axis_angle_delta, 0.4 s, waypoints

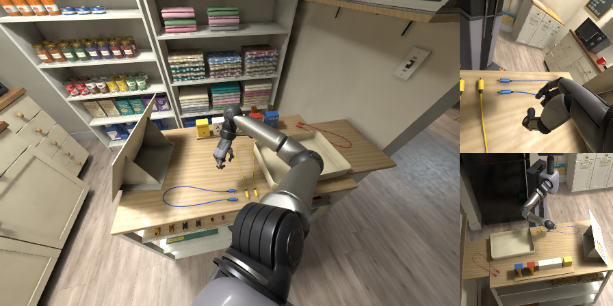R 300 -386 966, -18 -6 -98, 18 98 -9, 13, tips 14 22 90, 15 57 91, 5 37 62, -8 34 56. Base. Head -58 49. Camera 91 -70 1473, 34 -56 -75, -85 -52 0

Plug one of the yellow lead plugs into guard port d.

position: -6.1 -0.4 -3.4; rotation: 0.31 0.28 -0.91 28.1; gripper: 1.3; thumb: 0.0 0.0 -0.1; index: 0.0 -0.1 0.0; middle: 0.0 0.1 0.0; ring: 0.0 0.0 0.0
base: 0.0 0.0 0.0
